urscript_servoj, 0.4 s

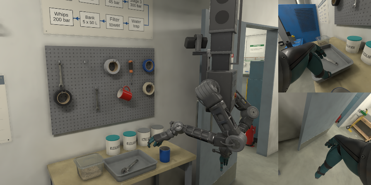R joints -47 12 -44 94 129 84 -26, -23 -152 752, 4 4 -100, 4 -100 -4, 96, tips 15 -12 123, 21 106 124, 4 106 125, -13 107 122. L joints -38 1 -8 135 -40 -53 81, 377 258 1007, 50 -13 -86, -54 -82 -19, 60, tips 15 -9 124, 24 -84 125, 6 -84 125, -10 -40 66. Torso joints 538. Base. Camera -216 1474 1601, 50 -85 -16, -86 -50 -1
servoj([-0.8250, 0.2058, -0.7647, 1.6364, 2.2547, 1.4591, -0.4549]) # right
rq_move(0) # right
set_thumb([0.015, -0.012, 0.123]) # right
set_index([0.021, 0.106, 0.124]) # right
set_middle([0.004, 0.106, 0.125]) # right
set_ring([-0.013, 0.107, 0.122]) # right
servoj([-0.6673, 0.0132, -0.1418, 2.3492, -0.7024, -0.9172, 1.4151]) # left
rq_move(95) # left
set_thumb([0.015, -0.009, 0.124]) # left
set_index([0.024, -0.084, 0.125]) # left
set_middle([0.006, -0.084, 0.125]) # left
set_ring([-0.010, -0.040, 0.066]) # left
set_torso([0.538])
set_base([0.000, 0.000, 0.0000])

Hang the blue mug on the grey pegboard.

servoj([-0.7839, -0.0266, -0.3635, 2.3189, -1.1702, -1.0151, 2.0010]) # left
set_thumb([0.015, -0.010, 0.124]) # left
set_ring([-0.010, -0.041, 0.065]) # left
set_base([0.000, 0.000, -0.0001])
